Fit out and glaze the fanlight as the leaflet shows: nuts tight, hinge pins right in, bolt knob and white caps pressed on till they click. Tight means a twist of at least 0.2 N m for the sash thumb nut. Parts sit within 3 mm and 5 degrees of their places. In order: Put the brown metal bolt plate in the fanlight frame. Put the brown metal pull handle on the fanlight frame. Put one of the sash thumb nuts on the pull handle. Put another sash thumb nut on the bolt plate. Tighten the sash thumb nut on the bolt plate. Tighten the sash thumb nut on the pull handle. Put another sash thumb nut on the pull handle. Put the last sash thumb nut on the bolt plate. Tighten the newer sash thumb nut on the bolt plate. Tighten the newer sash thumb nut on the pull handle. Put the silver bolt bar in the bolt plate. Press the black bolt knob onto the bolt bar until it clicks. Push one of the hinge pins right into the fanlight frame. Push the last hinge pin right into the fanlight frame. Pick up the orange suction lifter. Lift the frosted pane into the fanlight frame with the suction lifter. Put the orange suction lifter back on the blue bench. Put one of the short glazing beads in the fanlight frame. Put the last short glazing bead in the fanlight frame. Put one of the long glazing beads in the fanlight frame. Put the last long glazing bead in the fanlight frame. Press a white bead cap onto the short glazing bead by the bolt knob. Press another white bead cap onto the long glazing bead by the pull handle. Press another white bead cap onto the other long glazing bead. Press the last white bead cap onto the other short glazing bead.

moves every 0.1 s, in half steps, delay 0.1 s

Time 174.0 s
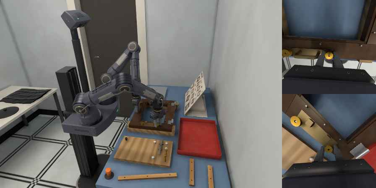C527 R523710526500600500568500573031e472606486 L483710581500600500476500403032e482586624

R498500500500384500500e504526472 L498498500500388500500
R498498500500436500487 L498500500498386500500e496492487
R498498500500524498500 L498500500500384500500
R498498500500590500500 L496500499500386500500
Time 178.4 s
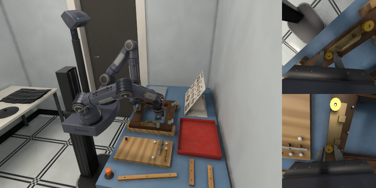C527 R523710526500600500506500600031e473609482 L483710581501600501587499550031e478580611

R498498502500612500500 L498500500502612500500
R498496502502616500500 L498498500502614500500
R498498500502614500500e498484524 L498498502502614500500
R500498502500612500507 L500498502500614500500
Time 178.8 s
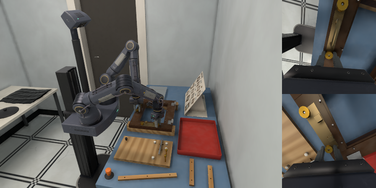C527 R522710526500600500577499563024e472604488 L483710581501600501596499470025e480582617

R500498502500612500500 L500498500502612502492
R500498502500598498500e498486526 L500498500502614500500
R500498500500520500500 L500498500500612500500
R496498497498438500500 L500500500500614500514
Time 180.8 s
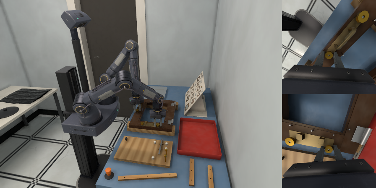C527 R523710526501600500600499497031e472601493 L483710581501600500590499544031e478580612

R498498500500394500500e506524462 L498498500502606500500
R498498500500384500500 L498500500502616500500
R498500500500386500500 L498500500500614500500
R498500500500386500500 L500500500500614500500
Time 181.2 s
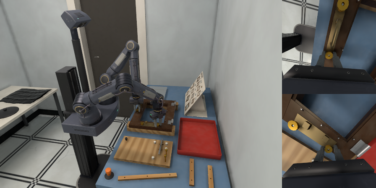C527 R523710526501600500575499566031e472606486 L483710581500600501596500470024e480583617

R498498500498388500500e504524474 L500500500500612500494
R498498500498398500487 L500500500500608500500
R498498500500500500500 L498500500500500500500
hold
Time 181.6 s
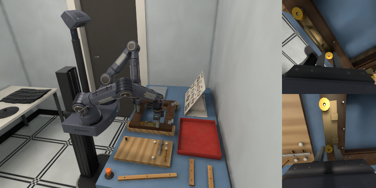C527 R522710526500600500513500599031e473608483 L483710581500600500552500415024e481584620

hold
hold
hold
L498500500500500500490
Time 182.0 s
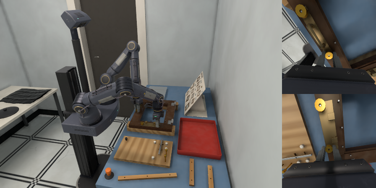C527 R522710526500600500532500595023e473608483 L483710581500600500568500427023e481584620

R500500500500500500494 L498500500500508500500
L498500500500518500500
L498500500500524500500
L498500500500526500500
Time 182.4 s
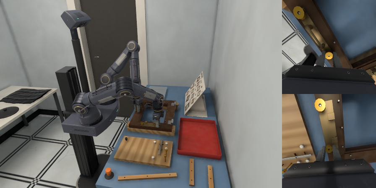C527 R522710526500600500532500595023e473608483 L483710581500600500561500421023e481584620

L498500500500520500500
L498500500500514500500
L498500500500512500500
L498500500500512500500
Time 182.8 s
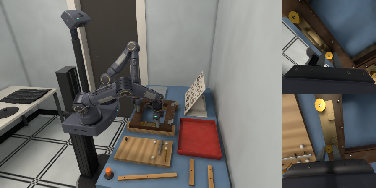C527 R522710526500600500532500595023e473608483 L483710581500600500553500415023e481585621

L498500500500512500500
L498500500500510500500
R498498500 L498500500500500500500
hold
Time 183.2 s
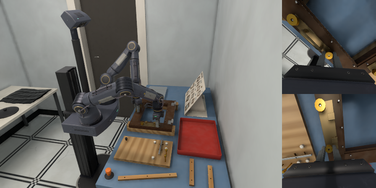C527 R522710526500600500532500595023e473608483 L483710581500600500549500413023e481585621

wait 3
L498498500500500500514
L498498500500500500508
hold
hold
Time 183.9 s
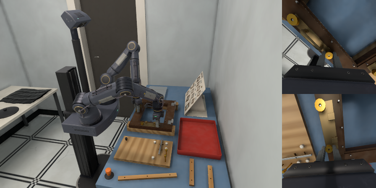C527 R522710526500600500532500595023e473608483 L483710581500600500549500413036e481585621

L498498500
hold
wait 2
R498498500500538500500 L498482500
R498498500500576500500 L498464500
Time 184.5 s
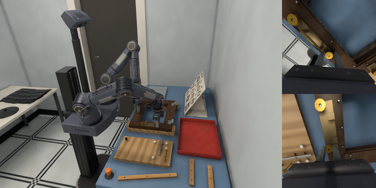C527 R522710526500600500534500594023e473607484 L483710581500600500550500413031e480584622

R498498500500594500500 L498454502
R498498500500594500500e498488522 L498452502
R498498500500594500500 L498454500
R500498502500594500515 L498462498
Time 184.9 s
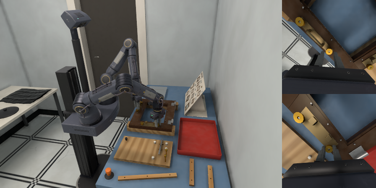C527 R522710526500600500585500552023e472604489 L483700581500600500549500413031e471578626

R500498502500594498508 L498476500
R500498502500580498500e499490520
R500498502500510500500
R498500498500434500500
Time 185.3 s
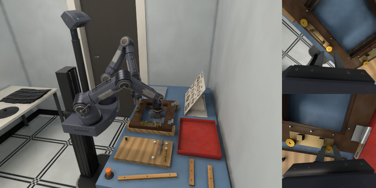C527 R523710526500600500600500496035e472602493 L483696581500600500549500413031e469576627

R498500498500394500500
R496498499500386500500
R496498499500384500500e505524466
R498500500500386500500
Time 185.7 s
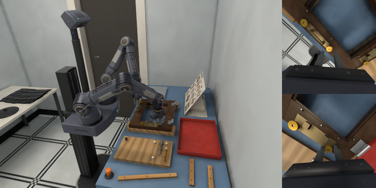C527 R522710526500600500576500566031e472605486 L483696581500600500549500413031e469576627

R498500498498386500500
R498498500498402500486
R498498500500478500500e501510492
R498500500502564500500
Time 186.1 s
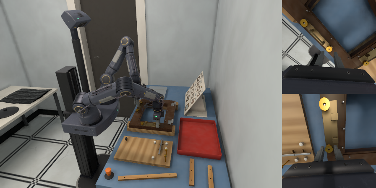C527 R522710526500600499513500599031e473608483 L483696581500600500549500413031e469576627

R498500500500606500500
R498498502500612498500e498480526
R498498502500612498500
R498498502500614500506
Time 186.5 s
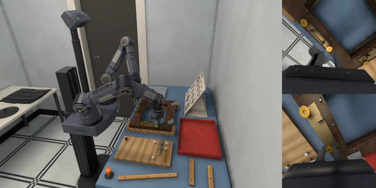C527 R522710526501600500577500563025e472604488 L483696581500600500549500413031e469576627

R500498502500612500500
R500498502500598500500e498488524
R500498502500524498500
R500498500500438500500
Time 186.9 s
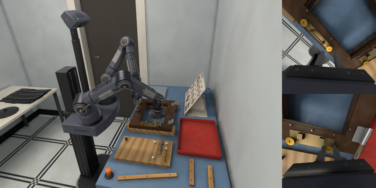C527 R522710526500600500600500497031e472602493 L483696581500600500549500413031e469576627

R498498498500394500500
R498498498500386500500
R496498499500384500500e505524466
R496500499500384500500
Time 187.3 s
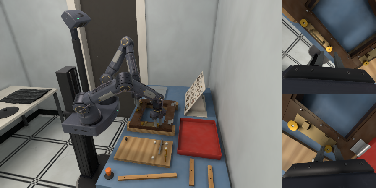C527 R523710526500600500575500566031e472605486 L483696581500600500550500413031e469576627

R498500500500386500500
R498498500498400500487e504524478
R498498500498478500500
R498500500500564500500
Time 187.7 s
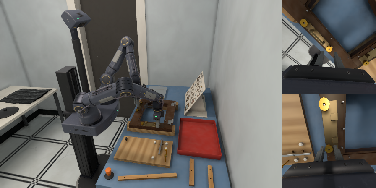C527 R523710526501600500513500599029e473609482 L483696581500600500549500413031e469577627

R498498500500606500500
R498498500502614500500
R498498500500614498494e498482524
R500498500500614498514
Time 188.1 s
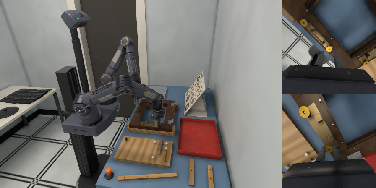C527 R522710526500600500577500564023e472604488 L483696581500600500549500413031e469576627

R500498500500616498508
R500498502500598498500
R500498500500520500500
R498498498500436500500e504516476
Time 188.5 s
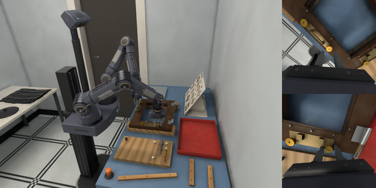C527 R523710526500600500600500497031e472602493 L483696581500600500549500413031e469576627

R496498497500396500500
R496500499500388500500
R498500500500384500500
R498500500500386500500e505526470
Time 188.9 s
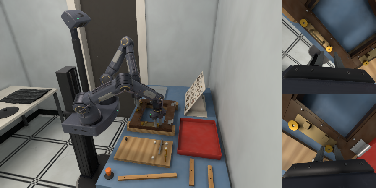C527 R522710526500600500575500566031e473606486 L483696581500600500549500413031e469576627

R498498500500388500500
R498498500500392500500
R498498500500432500500
hold
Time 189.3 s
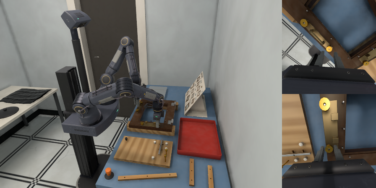C527 R523710526500600500507500600031e473609482 L483696581500600500549500413031e469577627

hold
hold
R498498500500546500486e501496506
R498498500500592500500
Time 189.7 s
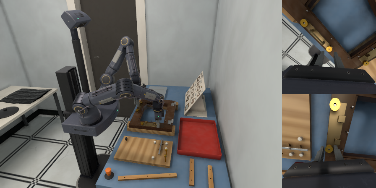C527 R522710526500600500507500600031e473609482 L483696581500600500549500413031e469576627

R498498500500612500500
R498498500500616498500e498482526
R498498500500616498500
R500498500500612498507
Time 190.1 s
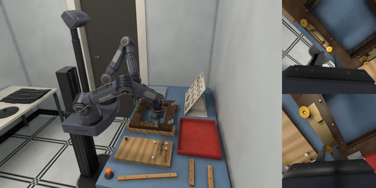C527 R522710526500600500577500564023e472605488 L483696581500600500549500413031e469577627

R500498500500614500500
R500498500500598498500e498486524
R500498500500522498500
R498498500500438500500
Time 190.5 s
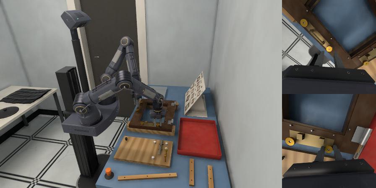C527 R523710526501600500600499498030e472602492 L483696581500600500549500413031e469576627

R496498499500396500500
R498498500500386500500
R496500499498384500500e505526468
R498500500500388500500
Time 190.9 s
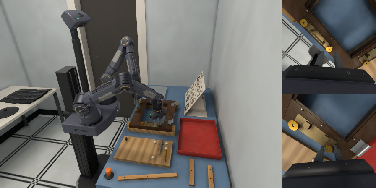C527 R523710526500600500575500566030e472606486 L483696581500600500549500413031e469576627

R498500500500386500500
R498498500500402500487
R498498500500480500500
R498498500500564500500e502494512
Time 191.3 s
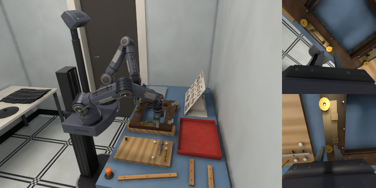C527 R522710526500600500513500599030e473609482 L483696581500600500549500413031e469576627

R498498500500606500500
R498498500500608500500
R498498500500482500500
R498498500500436500492
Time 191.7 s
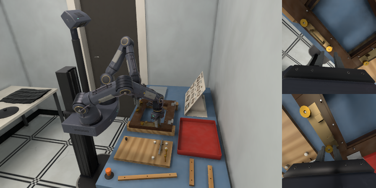C527 R522710526500600500569500572025e473606485 L483696581500600500549500413031e469576627

hold
hold
R498498500500500500504
R498498500500502500490
R498498500500510500500
